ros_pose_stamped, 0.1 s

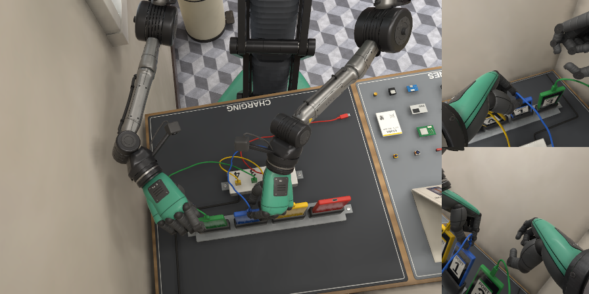R 662 -128 251, 36 52 -78, 65 46 61, 13, tips 18 27 107, 17 66 108, 6 43 74, -10 40 66, -22 39 59. L 616 -25 185, 17 -45 -88, -96 -27 -4, 0, tips 17 -38 124, 17 -54 126, 6 -45 63, -10 -43 56, -22 -41 51. Base. Camera 771 2 1021, -34 -13 -93, -10 99 -10
right_pose: {position: {x: 0.6618, y: -0.1279, z: 0.2507}, orientation: {x: 0.404, y: 0.852, z: 0.330, w: 0.057}}
right_gripper: {position: 0.0125}
right_thumb: {thumb_x: 0.0177, thumb_y: 0.0273, thumb_z: 0.1069}
right_index: {index_x: 0.0175, index_y: 0.0664, index_z: 0.1080}
right_middle: {middle_x: 0.0063, middle_y: 0.0433, middle_z: 0.0743}
right_ring: {ring_x: -0.0101, ring_y: 0.0401, ring_z: 0.0658}
right_little: {little_x: -0.0215, little_y: 0.0393, little_z: 0.0594}
left_pose: {position: {x: 0.6155, y: -0.0254, z: 0.1849}, orientation: {x: 0.769, y: -0.590, z: 0.209, w: 0.131}}
left_gripper: {position: 0.0000}
left_thumb: {thumb_x: 0.0174, thumb_y: -0.0377, thumb_z: 0.1244}
left_index: {index_x: 0.0170, index_y: -0.0539, index_z: 0.1260}
left_middle: {middle_x: 0.0061, middle_y: -0.0451, middle_z: 0.0632}
left_ring: {ring_x: -0.0101, ring_y: -0.0431, ring_z: 0.0560}
left_little: {little_x: -0.0218, little_y: -0.0413, little_z: 0.0508}
base: {forward: 0.0000, left: 0.0000, turn_left: 0.000}

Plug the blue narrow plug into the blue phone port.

right_pose: {position: {x: 0.6617, y: -0.1278, z: 0.2506}, orientation: {x: 0.404, y: 0.852, z: 0.330, w: 0.057}}
right_thumb: {thumb_x: 0.0177, thumb_y: 0.0274, thumb_z: 0.1069}
right_index: {index_x: 0.0175, index_y: 0.0663, index_z: 0.1079}
right_middle: {middle_x: 0.0063, middle_y: 0.0433, middle_z: 0.0745}
right_ring: {ring_x: -0.0102, ring_y: 0.0401, ring_z: 0.0659}
right_little: {little_x: -0.0208, little_y: 0.0395, little_z: 0.0585}
left_pose: {position: {x: 0.6144, y: -0.0249, z: 0.1754}, orientation: {x: 0.749, y: -0.618, z: 0.200, w: 0.131}}
left_thumb: {thumb_x: 0.0204, thumb_y: -0.0632, thumb_z: 0.1135}
left_index: {index_x: 0.0211, index_y: -0.0281, index_z: 0.1132}
left_middle: {middle_x: 0.0061, middle_y: -0.0450, middle_z: 0.0632}
left_ring: {ring_x: -0.0102, ring_y: -0.0432, ring_z: 0.0556}
left_little: {little_x: -0.0213, little_y: -0.0410, little_z: 0.0508}
